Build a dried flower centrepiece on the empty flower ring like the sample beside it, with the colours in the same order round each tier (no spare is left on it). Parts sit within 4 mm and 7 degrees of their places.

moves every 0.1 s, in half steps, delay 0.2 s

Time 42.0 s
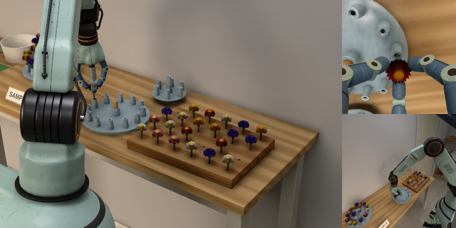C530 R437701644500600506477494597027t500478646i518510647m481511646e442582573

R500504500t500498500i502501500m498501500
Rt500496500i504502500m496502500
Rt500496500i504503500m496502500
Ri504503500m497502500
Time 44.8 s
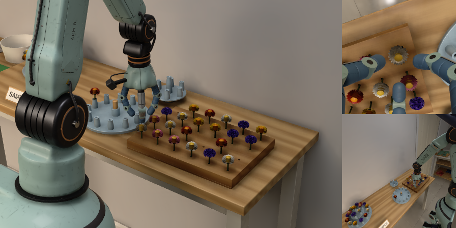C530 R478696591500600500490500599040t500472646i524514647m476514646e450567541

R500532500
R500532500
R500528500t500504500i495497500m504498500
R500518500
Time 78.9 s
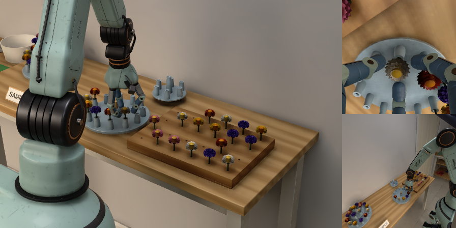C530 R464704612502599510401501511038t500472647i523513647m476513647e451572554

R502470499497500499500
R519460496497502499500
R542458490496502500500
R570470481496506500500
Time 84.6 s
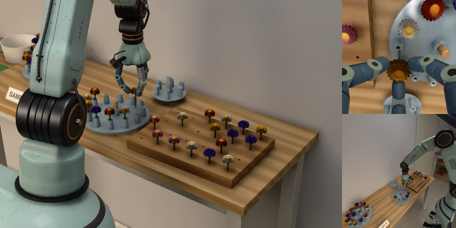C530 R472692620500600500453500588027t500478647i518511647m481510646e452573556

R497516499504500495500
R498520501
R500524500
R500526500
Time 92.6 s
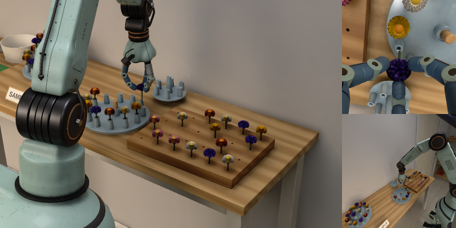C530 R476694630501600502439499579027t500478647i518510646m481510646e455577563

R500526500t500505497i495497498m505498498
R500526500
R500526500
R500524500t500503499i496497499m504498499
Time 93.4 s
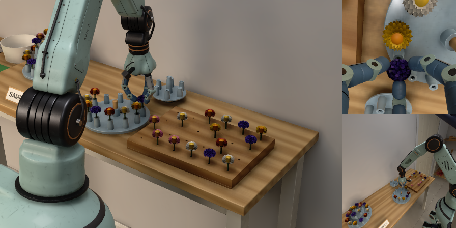C530 R476703630502600503439499579028t500478646i519511647m481511647e456581567

hold
Ri503502500
R500498500m498501500
R500486500m499501500
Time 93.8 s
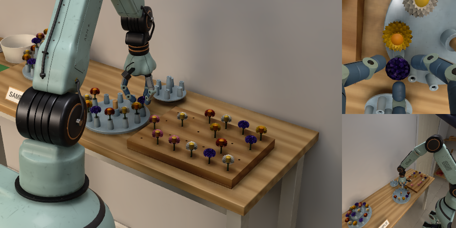C530 R476704630502600503439499579037t500473646i523513647m477513647e456581568

R502468499498500501500
R519460494
R542460485t500499500
R566472474498498501500
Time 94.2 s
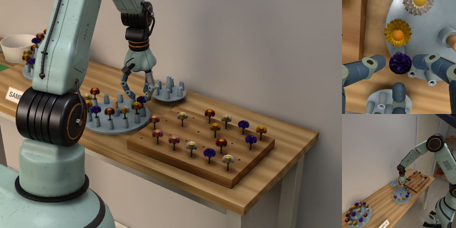C530 R477699630502600503439499579039t500473646i524514647m476514647e456580566

R586482465
R596490462
R599492460498498501500
R599494460
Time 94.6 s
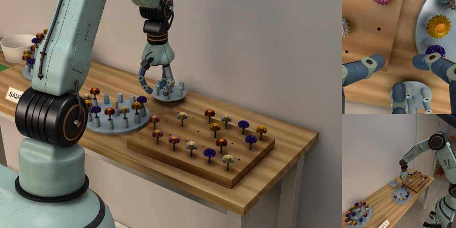C530 R492694624501600502438499579040t500472646i524514647m476514647e459578561

R597494461
R595498465499500498500
R589504466497498499500
R568512473
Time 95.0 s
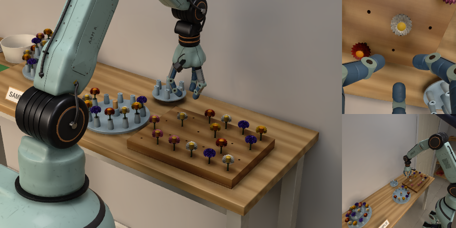C530 R514692616500600502438499578040t500472646i524514647m476514647e468580559

R538522486
R515518494
R503508498
hold
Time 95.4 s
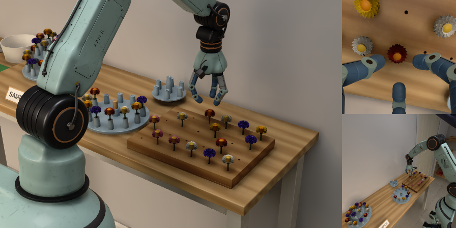C530 R526696611500600501437499578040t500472646i524514647m476514647e475584560

hold
R500508500
R500520500
R500530500
R500534500
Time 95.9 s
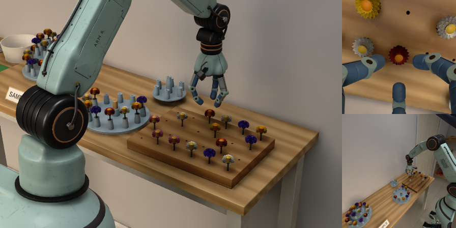C530 R527697611500600501437500578040t500472646i524514647m476514647e476584560

R500530500
R498524501t500504500i495497500m505497500
R498518501
R500510500t500504500i495497500
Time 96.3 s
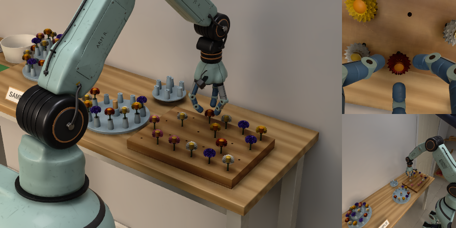C530 R527703611500600500437500578040t500472646i524514647m476514647e478587562

Rt500504501i495497500m505497500
Rt500504500i495497500m505497500
Rt500501499i498499499m502499499
Rt500504498i494496497m506497497
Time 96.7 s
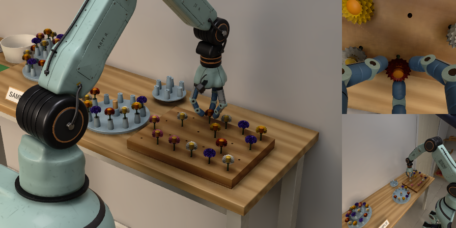C530 R526706611500600500437500578029t500476647i519511647m481511647e478588563

R500498500i493496496
R500484500
R498468501i494497497
R490450506
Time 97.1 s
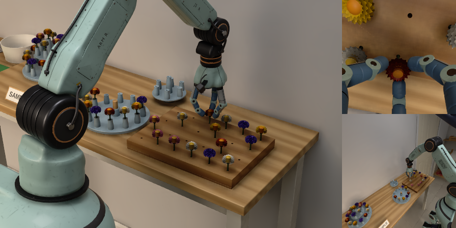C530 R526705611500600501437500578027t500477647i518510647m482510647e478588563

R476440514498498501500
R450442530498494501500
R424454545500490500500
R410466553500486500500
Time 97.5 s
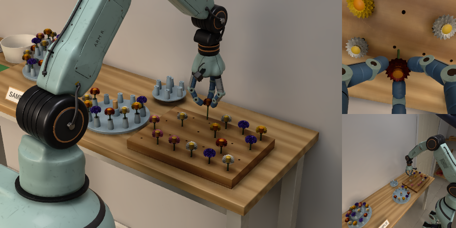C530 R524696613500600500437500577027t500477647i518510647m482510647e474584560

R408472557500486500500
R408476557501488502500
R408478557501488502500
R406480558501486502500
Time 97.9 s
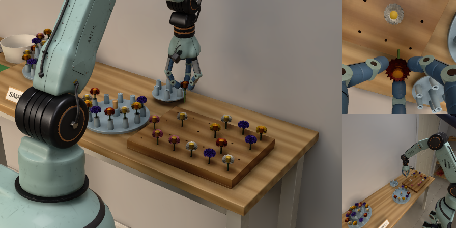C530 R506687623501600500430501571027t500477647i518510647m482510647e465579561

R408488557498486501500
R417508552500488500500
R426528544501490502500
R453540527501492502500
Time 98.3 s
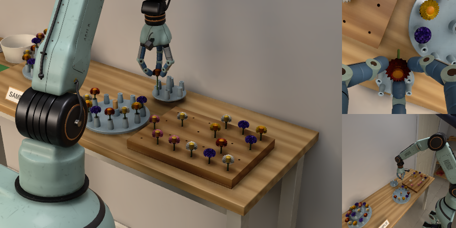C530 R485683635501600500423501564027t500477647i518510647m482510647e457579564

R482540513
R497526502501498502500
hold
hold
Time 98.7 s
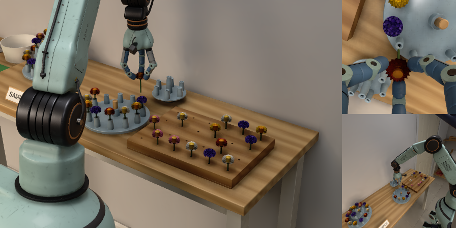C530 R474690641500600500420501560027t500477647i518510647m482510647e455582570

hold
R499504498507500496500
R497510495515500494500
R495514496513500495500
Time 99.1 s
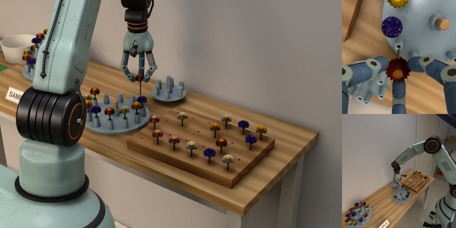C530 R474691641500600500419500559027t500477647i518510647m482510647e455582570

R498518497507500496500i495497498m505496497
R500522500
R500524500
R500526500
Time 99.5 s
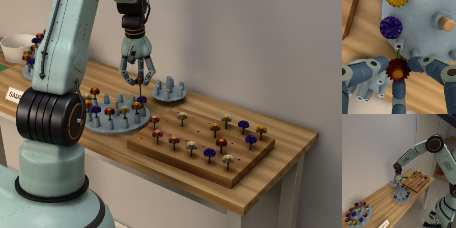C530 R474694641504600508419498559027t500477647i518510647m482510647e454580567

R500528500
R500528500
R500524500i496498499m504498499
R500516500t500501500i499499500m501499500
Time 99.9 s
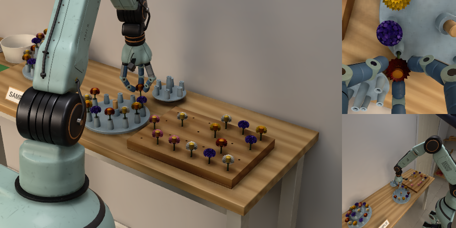C530 R474700641504600508419498559027t500477647i518510647m482510646e455582570

R500508500t500499500i501500500m499500500
Rt500497500i503501500m497501500
Rt500495500i504503500m496502500
hold
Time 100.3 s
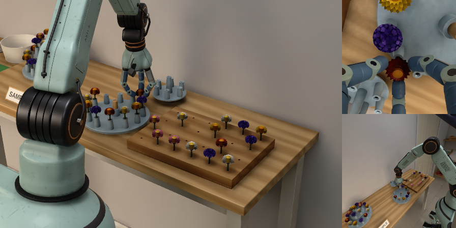C530 R474704641504600508419498559029t500476647i519511647m481510647e455584572

Rt500498500i504502500m497502500
R500498500m498502500
R500486500
R502472499499500503500
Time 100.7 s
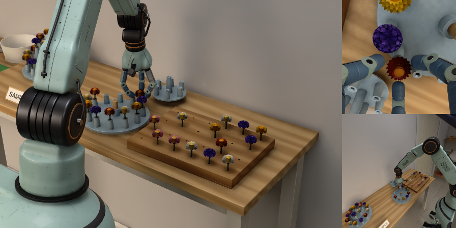C530 R474704641504600508419498559038t500471647i523513647m477512647e455584572

R512462489497498504500
R525462475497498502500
R542468456497492502500
R556480441496486500500
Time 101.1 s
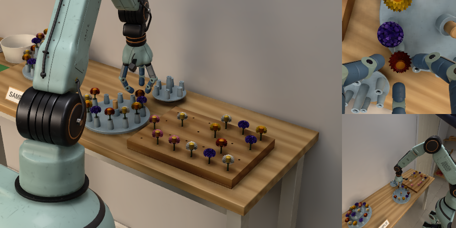C530 R475699640502600508419497559040t500471647i525513647m476514647e455582569

R563488432496484500500
R566492430496484500500
R565494429496484500500
R565494429496482500500
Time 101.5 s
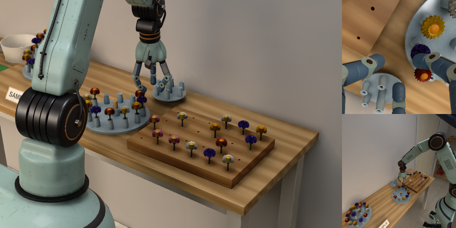C530 R486694628501600505414498552040t500471647i525513647m476514647e458577561

R563498432496484500500
R556504441495486498500
R541512459495490498500
R522520478496494500500
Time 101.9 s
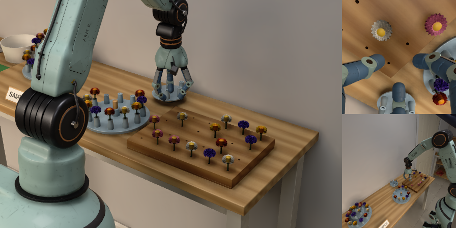C530 R500693613500600503409499541040t500471647i525513647m476514647e462575555

R509516492
hold
hold
hold
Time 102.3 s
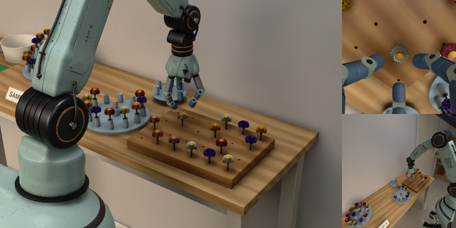C530 R507696607500600501407500536040t500471647i525513647m476514647e465576555

R499510498
R497522499
R497530499
R499534498
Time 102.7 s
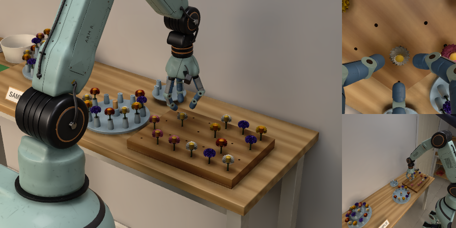C530 R506697607500600500407500536040t500471647i525513647m476514647e465577555

R499532498
R500526500t500506500i494497500m505498500
R500518500
R500510500t500506500i494497500m505497500
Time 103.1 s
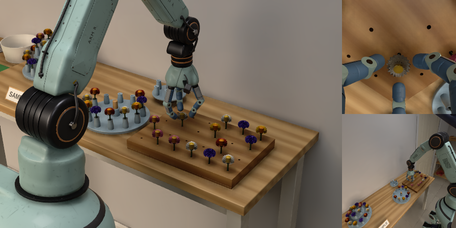C530 R506704607500600500407500536040t500472647i525513647m476514647e467579558

R500504500t500506500i494497500m505497500
Rt500501500i498499500m502498500
Rt500504498i494497497m504497498
Rt500505497i492496495m506496496
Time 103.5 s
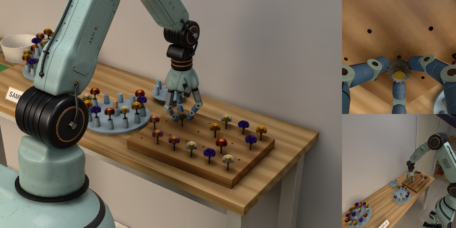C530 R506706607500600500407500536028t500478647i519511648m481511647e468580559

R500498500i493496497m506497497
R500486500i495497497
R501470502i495497498
R497454504
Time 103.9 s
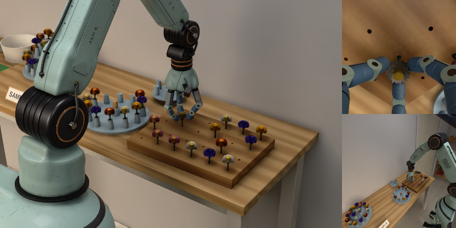C530 R506706607500600500407500536027t500478646i518510647m481511647e468580559

R492442509
R475440528498496501500
R457444550498492501500
R444454564500490500500
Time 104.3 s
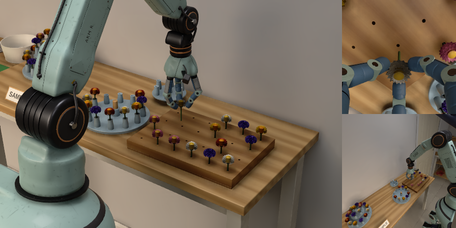C530 R505695608500600500407500536027t500479646i518511647m481511647e465577556

R440464568500488500500
R437472572500488500500
R437478572500488500500
R437480572501488502500
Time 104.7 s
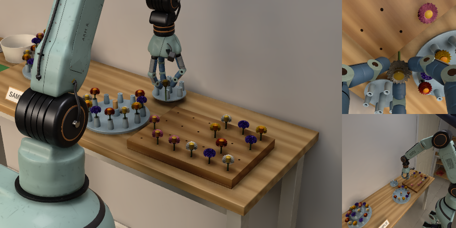C530 R492685622500600500404501528027t500479646i518511647m481511647e459575556

R436482573501488502500
R437490575501488502500
R437502572501488502500
R447526560500490500500
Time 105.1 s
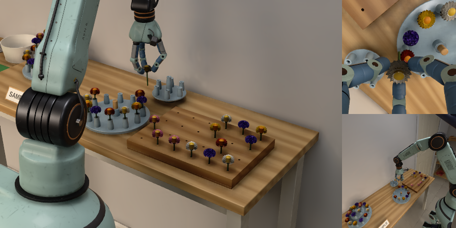C530 R478681638500600500402500519027t500479646i518511647m481511647e455578563

R461544545500492500500
R478548526501494502500
R493538508
R498522501
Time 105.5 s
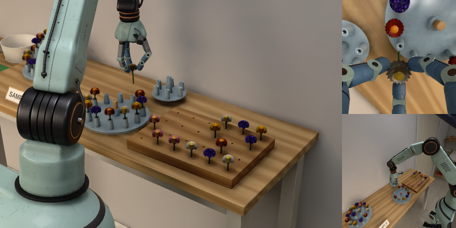C530 R468688649500600499401500512027t500479646i518511647m481511647e453584573

hold
hold
hold
R502506495507500501500
R502512492512500500500
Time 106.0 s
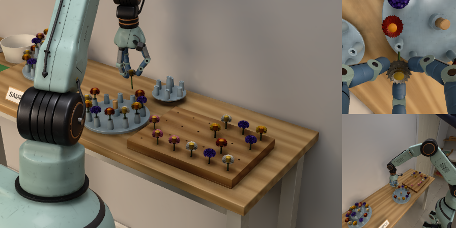C530 R467691650500600499401500511027t500479646i518511647m481511647e453586576

R502514492510500501500
R500518496t500504499i495496498m507497497
R500522500502500499500
R500524500
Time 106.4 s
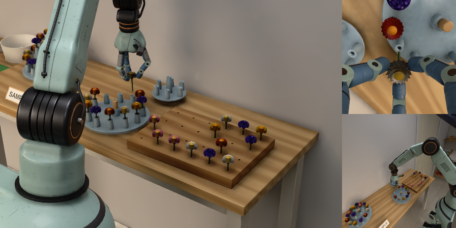C530 R467694649499600505401498511027t500479646i518511647m481511647e453584573

R500526500
R500528500
R500528500
R500526500t500503498i495498498m504497498
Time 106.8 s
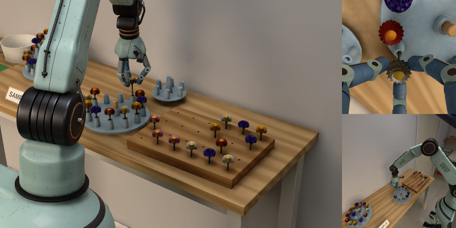C530 R467699648500600506401499511027t500478647i519510647m482512646e453586575

R500518500t500501500i498499500m501499500
Rt500499500i501501500m499501500
R500502500t500497500i503501500m497502500
Rt500495500i505502500m496503500
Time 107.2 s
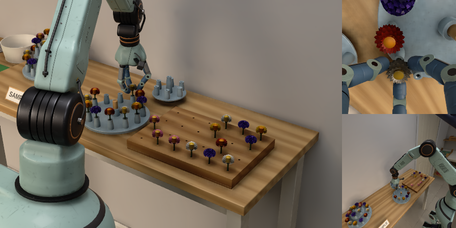C530 R467704649500600506401499511028t500478647i519510647m482512646e454588577

Rt500495500i505503500m495502500
Rt500497500m497501500
Ri501502499
R500490500m499500500
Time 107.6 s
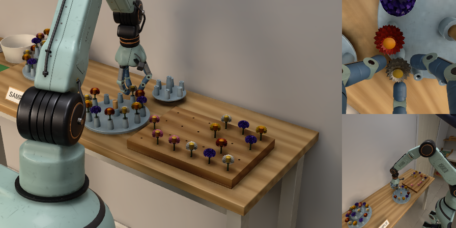C530 R467704649500600506401499511037t500473647i523512647m478514646e454588577

R500472500
R508458491
R523452476497502499500
R543460458497508499500
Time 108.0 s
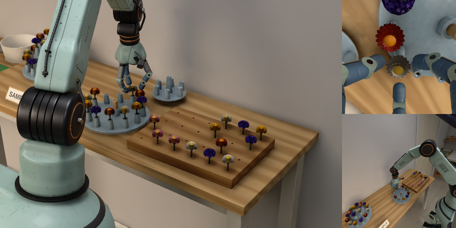C530 R467701649500600506401499511040t500472647i524514646m476514646e454587576

R560474443498514501500
R570486433498518501500
R573494429497518499500
R574498428497518499500
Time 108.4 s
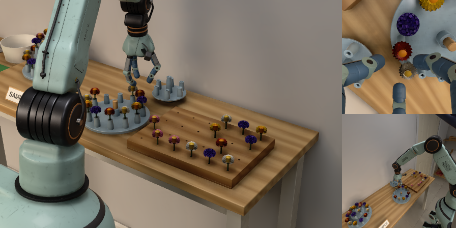C530 R476693640500600505401499517040t500472647i524514646m476514646e456581568

R574498431497518499500
R575498430497518499500
R574498428497518499500
R573498429497518499500
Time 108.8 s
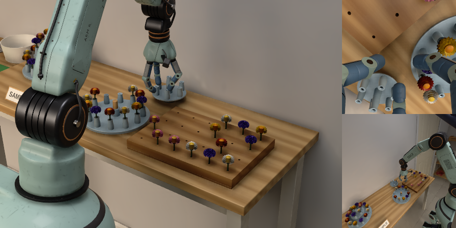C530 R492692625500600504405499530040t500472647i524514646m476514646e460578560

R573498429497518499500
R573498429497518502500
R574498431497518502500
R572502432497518499500
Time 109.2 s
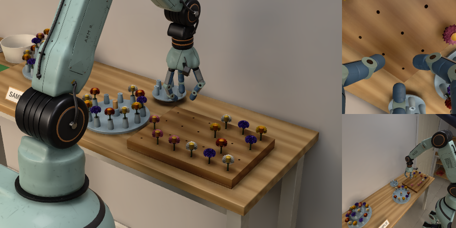C530 R509692610501600503410499543040t500472647i524514646m476514646e465576554

R567506435497516499500
R550514451497512499500
R532522471497508499500
R514520488
